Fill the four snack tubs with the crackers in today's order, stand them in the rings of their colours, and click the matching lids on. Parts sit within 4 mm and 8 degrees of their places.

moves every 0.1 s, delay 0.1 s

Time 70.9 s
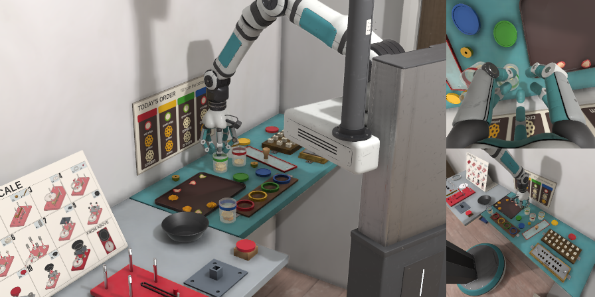C524 R494722743500600501402500522037t500474646i526492646m516522646r484521646l475492646e543583694

R468499458499506500500t500499500i500500501m499500500r500501500l499500500
R468499458500506500500m500500501
R468499457500506501500l498499501
R469499458499505501500r499501501
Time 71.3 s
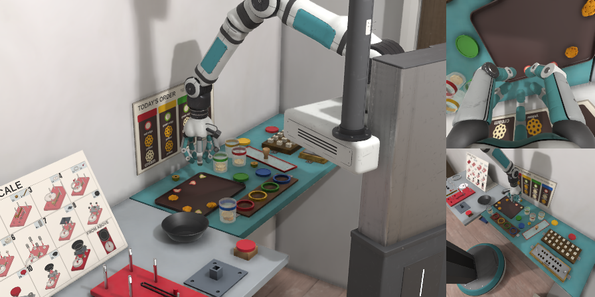C524 R481722727500600501405500530037t500473646i526492647m516522646r485521646l475492646e537583687

R469499458499505500500
R469500459500505500500
R472502463500504501500
R481505473
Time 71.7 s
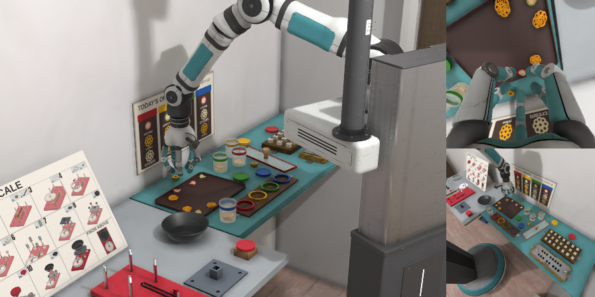C524 R467722709500600501407500537038t500473646i526492647m516522647r484522647l474492647e529584676

R489507484
R496504493
R500501498
R501499500500500500500
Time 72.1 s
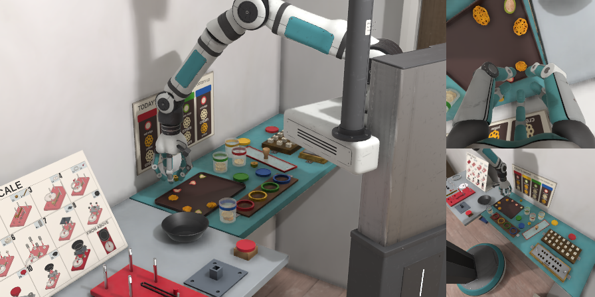C524 R463725703500600500408500538038t500473646i526492647m516522647r484522647l474492647e526587672

hold
hold
hold
R501506499
R501515499
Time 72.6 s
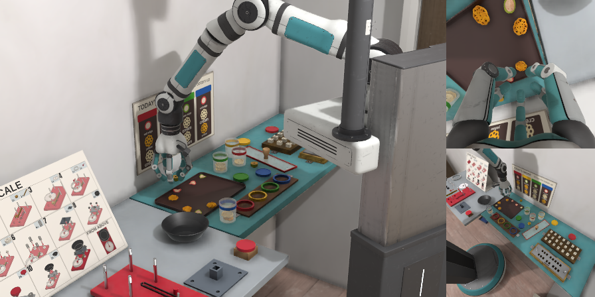C524 R462725703500600500408500538038t500473646i526492647m516522647r484522647l474492647e525588672

R502524500
R502527500
R502524500
R501518500
